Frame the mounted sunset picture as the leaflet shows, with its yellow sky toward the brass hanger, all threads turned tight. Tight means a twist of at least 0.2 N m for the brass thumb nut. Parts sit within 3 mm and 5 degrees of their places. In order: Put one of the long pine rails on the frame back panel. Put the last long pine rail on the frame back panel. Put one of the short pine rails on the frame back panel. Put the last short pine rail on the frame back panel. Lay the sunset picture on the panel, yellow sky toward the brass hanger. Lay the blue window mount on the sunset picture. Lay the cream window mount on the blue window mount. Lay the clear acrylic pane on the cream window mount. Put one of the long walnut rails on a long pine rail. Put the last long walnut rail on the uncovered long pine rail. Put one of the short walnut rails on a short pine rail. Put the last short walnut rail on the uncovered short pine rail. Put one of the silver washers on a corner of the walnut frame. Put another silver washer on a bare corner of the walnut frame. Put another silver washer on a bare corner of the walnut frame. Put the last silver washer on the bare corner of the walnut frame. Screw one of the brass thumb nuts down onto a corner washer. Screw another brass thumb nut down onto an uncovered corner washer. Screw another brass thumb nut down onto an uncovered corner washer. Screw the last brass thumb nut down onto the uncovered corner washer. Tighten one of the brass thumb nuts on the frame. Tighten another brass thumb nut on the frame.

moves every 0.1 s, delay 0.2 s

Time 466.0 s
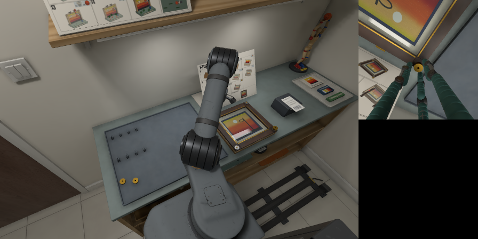C550 R550690417500600500530500405035e535577374 E474550

R499500500500522500500
R500500500500544501500
R500500500500553501500
R500499500500554500496e494505497
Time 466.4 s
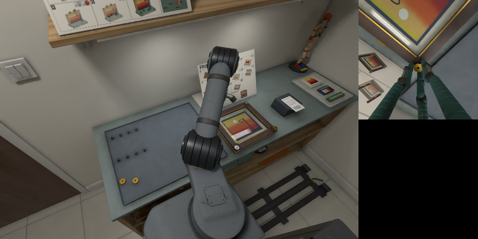C550 R550690416500600500525500403025e536576375 E474550

R500499500500554500500
R500499500500554500500
R500499500500554500500
R500499500500554500500
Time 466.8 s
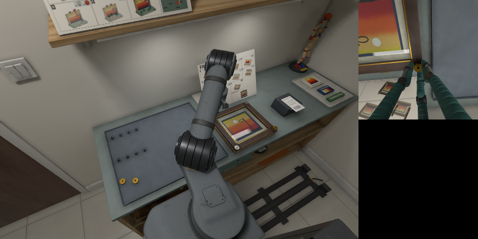C550 R550690416500600500446500416025e534578373 E474550

R500499500500554500500
R500499500500554500500
R500499500500554500500
R500499500500554500500
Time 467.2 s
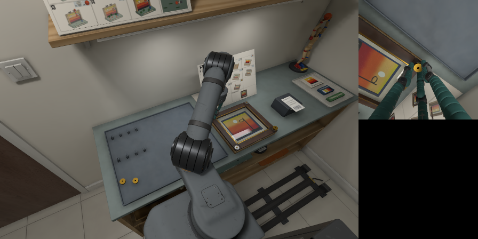C550 R550690416500600500402500483025e533580373 E474550

R500499500500554500500e495507496
R500499500500555500500
R500499500501555500500
R500499500501554500500
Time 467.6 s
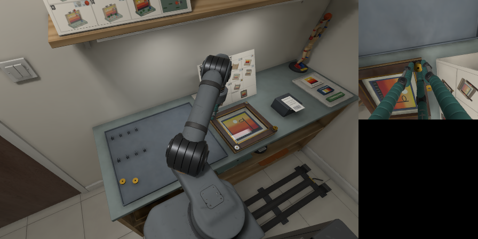C550 R550690416500600499420500560025e531583372 E474550

R500499500500554500500
R500499500500554500500
R500499500500554500500
R500499500500554500500
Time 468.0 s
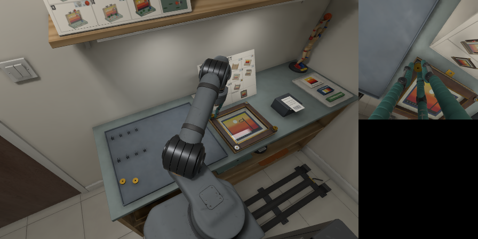C550 R550690416500600500491500600025e530585370 E474550

R500499500500554500500
R500499500500554500500
R500499500500554500500
R500499500500554500500e497508497
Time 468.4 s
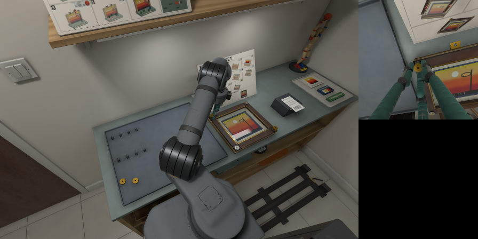C550 R550690416500600500567500575025e529587369 E474550

R500499500500554500500
R500499500500554500500
R500499500500554500500
R500499500500550500500
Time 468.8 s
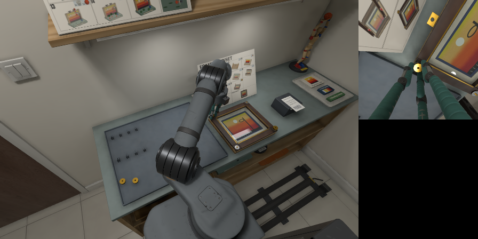C550 R550690416500600500600500502025e528589368 E474550

R500499500500531500500
R500499500500511500500
hold
hold
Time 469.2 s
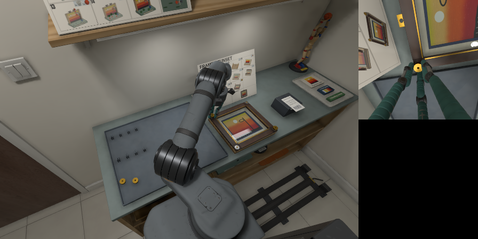C550 R550690416500600500584500446025e527592368 E474550

R500498500500499500510
R500498500500495500500
R500499500500478500500
R500501499500459500500
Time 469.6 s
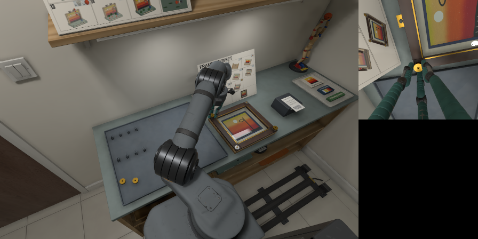C550 R550689417500600500585500447029e527591367 E474550

R500501500500450500500
R500500500500449500500
R500500500500448500500
R500500499500448500500
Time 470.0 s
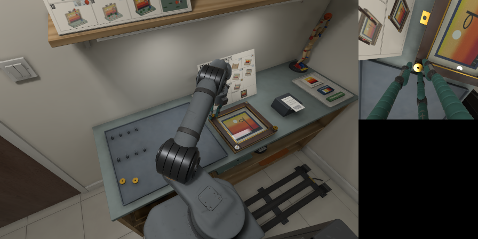C550 R550689417500600500600500505035e527589368 E474550

R500500500500449500500e501498501
R500500500500449500500
R500500500500448500500
R500500500500448500500
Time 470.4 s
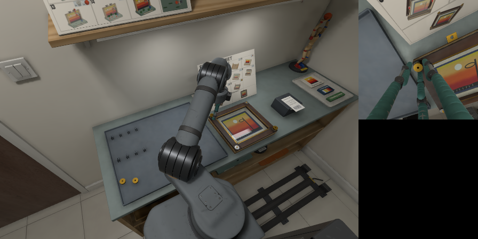C550 R550689416500600500567500574035e528587369 E474550

R500500500500449500500
R500500500500449500500
R500500500500449500500
R500500500500448500500
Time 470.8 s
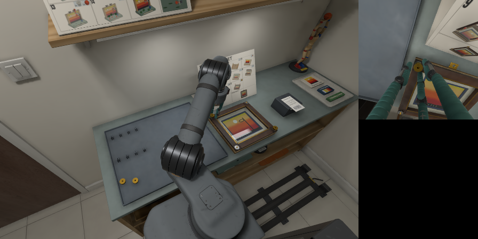C550 R550689416500600500495500600035e529585370 E474550

R500500500500448500500
R500500500500452500487
R500500500499471500500
R500500500500494500500
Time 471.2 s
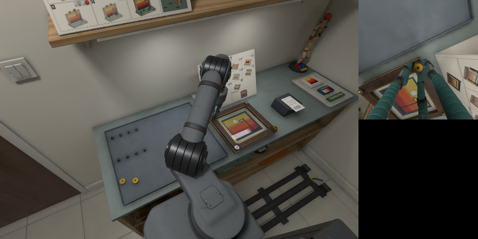C550 R550689416500600500426500567035e530582371 E474550

R500500500500519501500
R500500500500539500500
R500500500500548500500
R500500500500550500496
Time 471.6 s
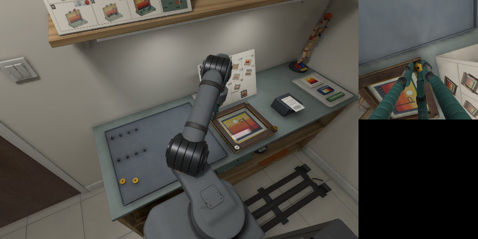C550 R550690416500600500428500570025e531582371 E474550

R500499500500549500500e496508497
R500499500500548500500
R500499500500549500500
R500499500500549500500
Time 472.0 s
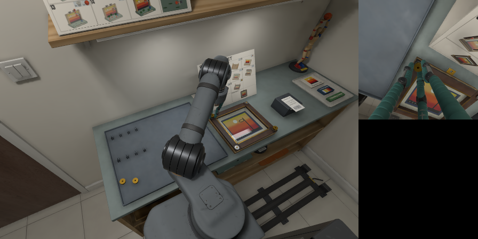C550 R550690416500600500495500600025e530585370 E474550

R500499500500549500500
R500499500500549500500
R500499500500548500500
R500499500500548500500
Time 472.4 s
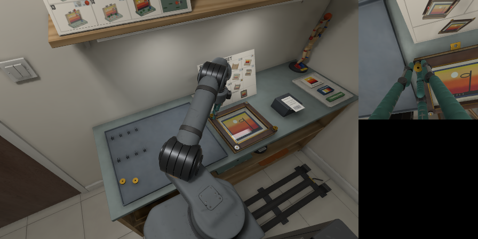C550 R550690416500600500564500577025e529587369 E474550

R500499500500549500500
R500499500500549500500
R500499500500549500500
R500499500500545500500
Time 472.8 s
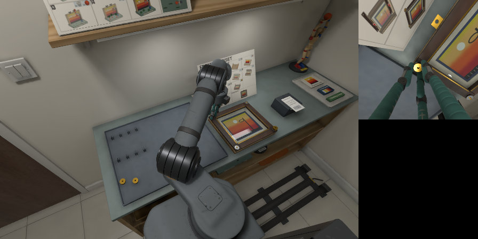C550 R550690416500600500599500513025e528589369 E474550

R500499500500528500500
hold
hold
R500499500500500500500
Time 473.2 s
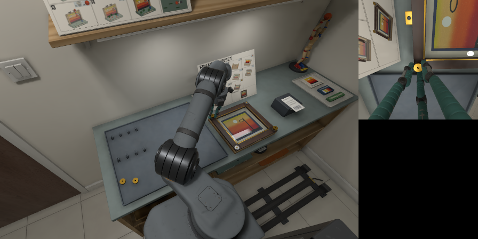C550 R550690416500600500592500462025e527591368 E474550

R500499500500500500511
hold
hold
hold
hold
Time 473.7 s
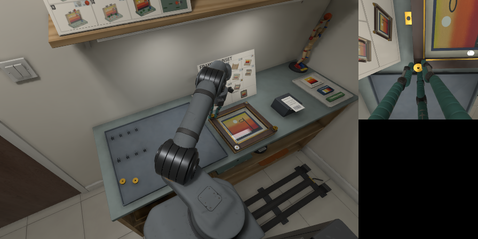C550 R550690417500600500592500462029e527591368 E474550

hold
hold
hold
R500501499
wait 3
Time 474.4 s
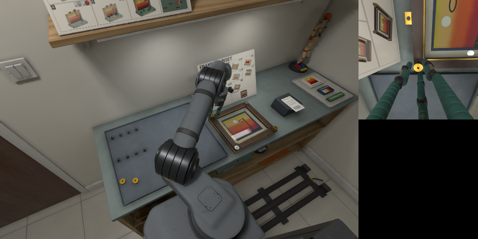C550 R550690416500600500592500462036e527591368 E474550

R495489496500497500504
R489478490500492500500
R477480478500483500500e480479479
R465491468500475500500
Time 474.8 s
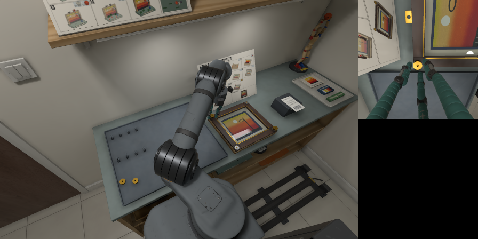C550 R548687415500600500594500465039e526589367 E474550

R459498463500471500500
R459499462499471499500
R460500462499471499500
R460500462499471500500
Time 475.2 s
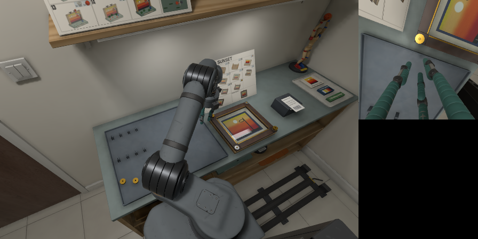C550 R534683401500600501600500502040e516580355 E474550

R460500462498471500500
R460500462498470500500
R460500462499470500500
R460500462499471500500
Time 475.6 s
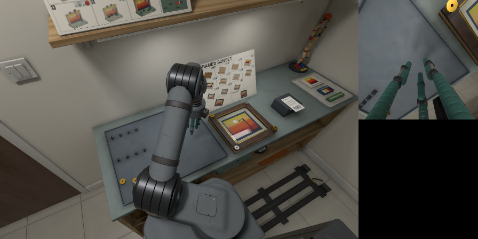C550 R516683385500600501589500545040e504571343 E474550

R459500462499472500500
R459500462499471500500
R460500462499471500500
R460500462499471500500e478494472
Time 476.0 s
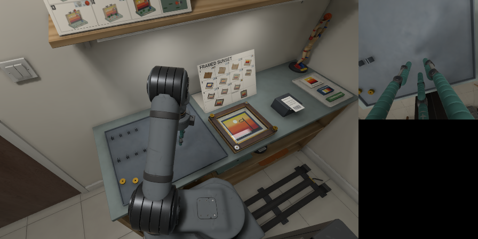C550 R498683368500600501561499579040e494565331 E474550

R460500463499471500500
R460500462499471500500
R459500462499471500500
R459500463499471500500
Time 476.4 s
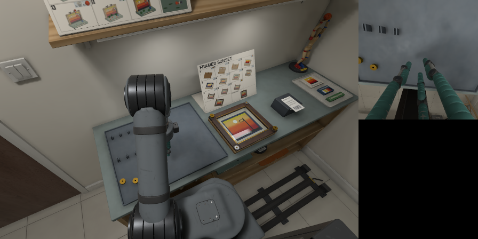C550 R480683352500600501520499598040e484561319 E474550

R460500462499471501500
R460501462499471501500
R461505464500472500500
R465511468500475500500
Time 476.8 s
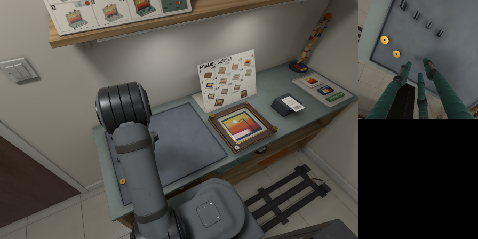C550 R462683336500600500475500597040e473559307 E474550

R477518479499484501500
R490522490499493501500
R497515497500498501500
R499505500
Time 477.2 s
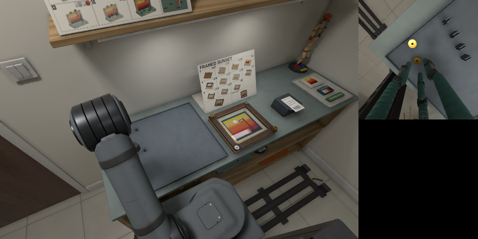C550 R449689324501600500447500585040e464561301 E474550

hold
hold
hold
hold
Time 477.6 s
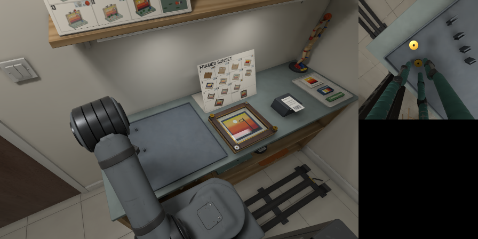C550 R449691324500600500446500584040e462564302 E474550

hold
R500510500
R500519500
R499520500
R499515500
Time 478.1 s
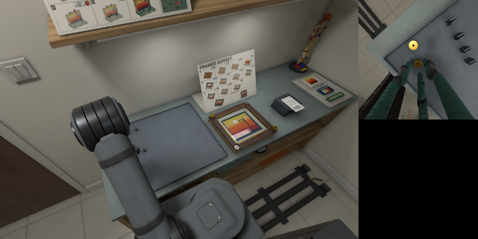C550 R449693324500600500446500584040e461565303 E474550

R500507500
R500502500
hold
hold
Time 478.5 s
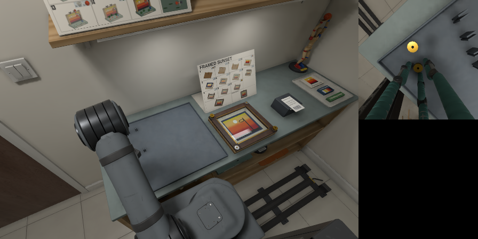C550 R449699324500600500446500584040e459570306 E474550

hold
R500501500500500500475
hold
hold
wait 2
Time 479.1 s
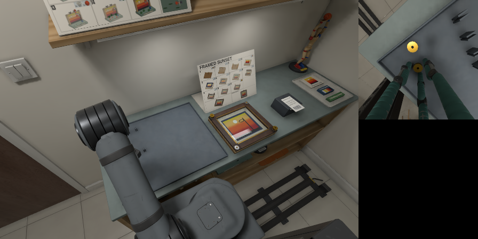C550 R449699324500600500446500584036e459570306 E474550

hold
hold
hold
hold
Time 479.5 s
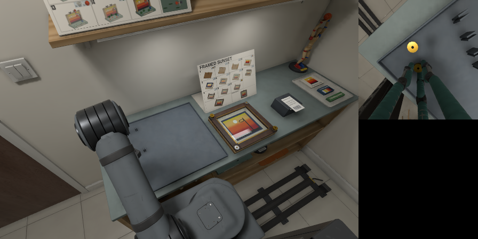C550 R449700324500600500446500584025e459570306 E474550

hold
R500486500
R502472501500499500500
R511463503500493500500
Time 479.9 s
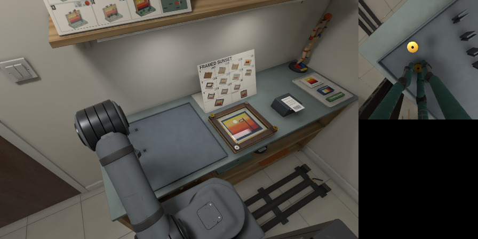C550 R449700324500600500446500584024e459570306 E474550

R523463507499487500500
R537476513499479499500
R547491518499473499500
R552499519500470499500
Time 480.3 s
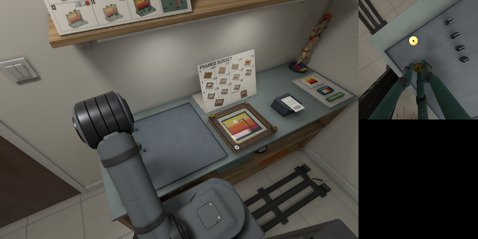C550 R454685325499600501438499578024e467559301 E474550

R553500518500469499500
R553500518500469499500
R552500518500470499500
R553501519500470499500e532504514
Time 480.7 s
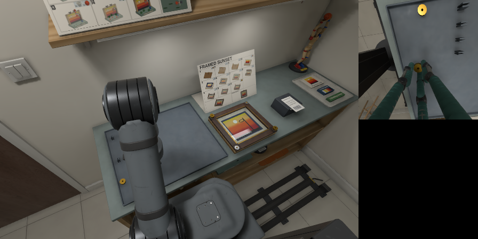C550 R475683332499600500411499545024e480555308 E474550

R553500518500469499500
R553500518500469499500
R553500519501470499500
R553500519500470499500
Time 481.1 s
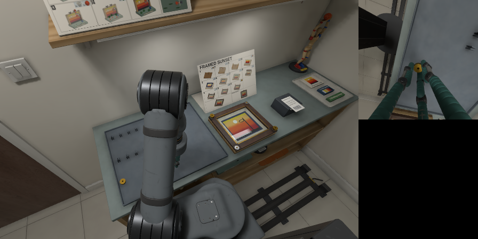C550 R498683340499600500400499500024e494556315 E474550

R552500517500469499500
R552500518501469499500
R552500518501469499500
R552500518500469499500
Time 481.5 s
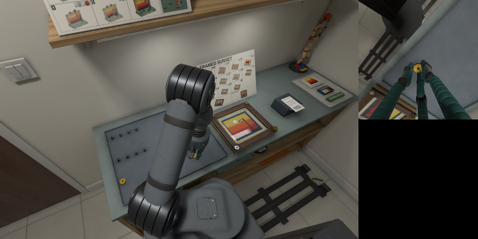C550 R520683348499600500411499455024e507558321 E474550

R552500518500470499500
R551500518501470499500
R551500518501469499500e528515513
R551500518501469499500e528516513
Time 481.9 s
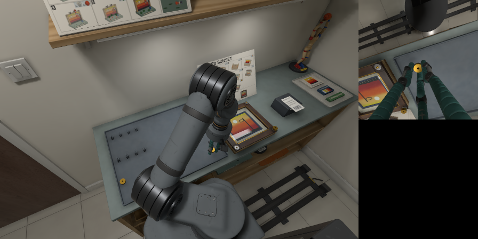C550 R543683355499600499440499420024e521563328 E474550

R549501517501471499500e529515515
R539505513500477500500e524513513
R527507509500484499500e517513510
R513505505501492499500
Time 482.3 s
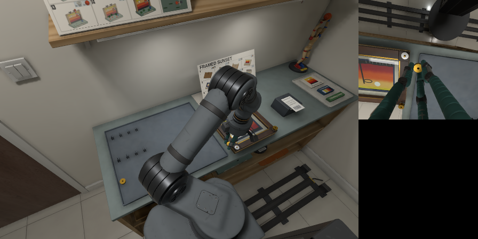C550 R566683363499600500482500402024e534569334 E474550

hold
hold
hold
R500500500
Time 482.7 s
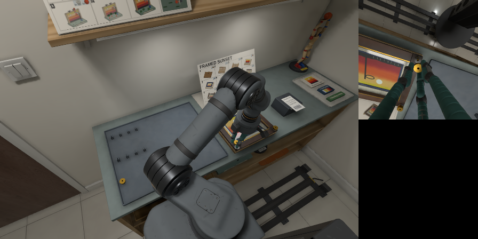C550 R573685365500600500497500400024e539572337 E474550

hold
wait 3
R505505496
R509510493
R508509495
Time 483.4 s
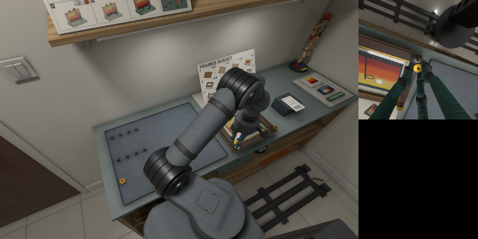C550 R573685365500600500496500400024e539572337 E474550

R503506499
R500505500
R499505500
hold
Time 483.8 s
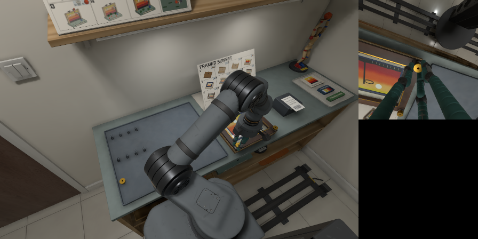C550 R575688363500600500496500400024e541574337 E474550

R500502500500503500500
R500502500500521500500
R500502500500541500500
R500502500500551500500
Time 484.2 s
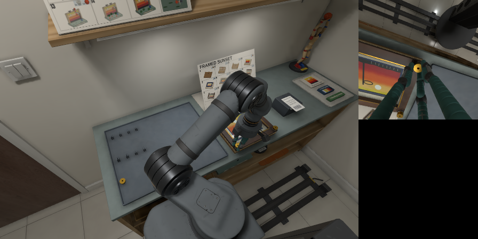C550 R575689364500600500495500400024e542575337 E474550

R500502500500553500500
R500502500500552500500e499505498
R500502500500552500500
R500502500500552500500
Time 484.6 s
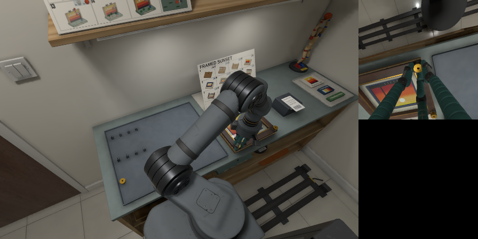C550 R575689364500600500432500427024e542575337 E474550

R500502500500552500500
R500502500500552500500
R500502500500552500500
R500502500500552500500
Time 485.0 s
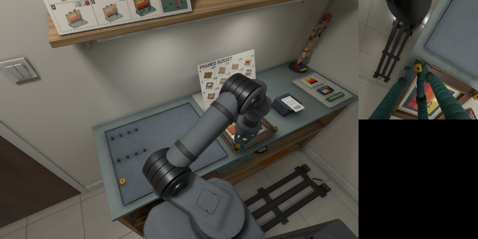C550 R575690364500600500400500496024e541576336 E474550

R500502500500552500500e499505498
R500502500500553500500
R500501500500552500500
R500501500500552500500
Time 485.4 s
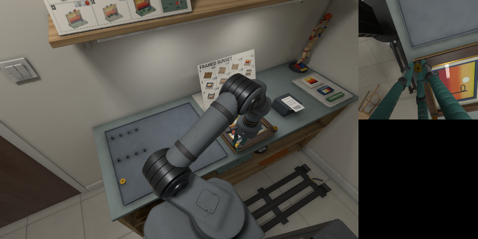C550 R575690364500600500426500568024e541577336 E474550

R500501500500552500500
R500501500500552500500
R500501500500552500500
R500501500500552500500e499503499
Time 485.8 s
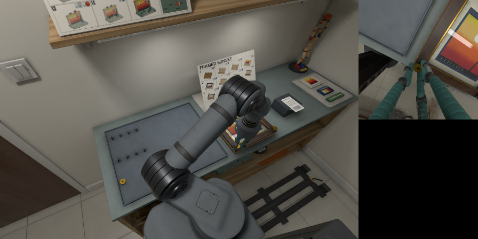C550 R575690364500600500496500600024e541578336 E474550

R500501500500552500500
R500501500500552500500
R500501500500552500500
R500501500500552500500
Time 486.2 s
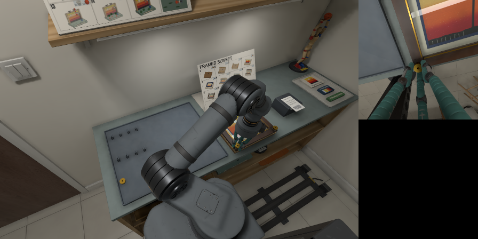C550 R575689364500600500568500573024e540577336 E474550

R500501500500552500500e498503497
R500501500500552500500
R500501500500551500500
R500501500500551500500
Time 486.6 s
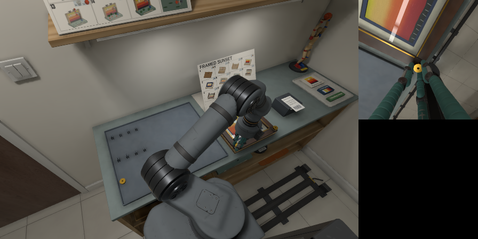C550 R575690363500600500600500503024e540578335 E474550

R500501500500548500500
R500501500500530500500
hold
R500501500500501500500
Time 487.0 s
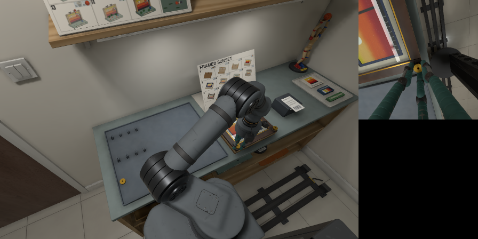C550 R575690364500600500574500433024e540578335 E474550

hold
hold
R500501500500500500510
R500501500500496500500
R500501500500476500500
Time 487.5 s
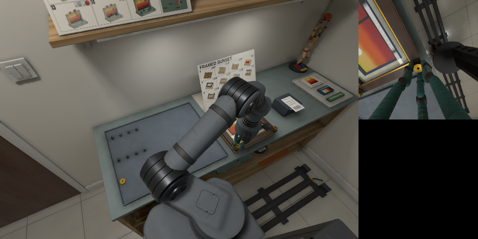C550 R575690364500600500568500426024e540578335 E474550

R500500500500456500500e499500499
R500500500500447500500
R500500500500446500500
R500500500500446500500
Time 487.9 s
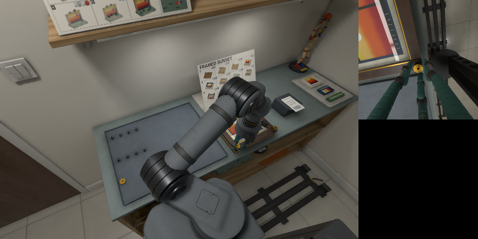C550 R575690363500600500589500453035e540578335 E474550

R500500500500446500500e499500499
R500500500500446500500
R500500500500446500500
R500500500500446500500
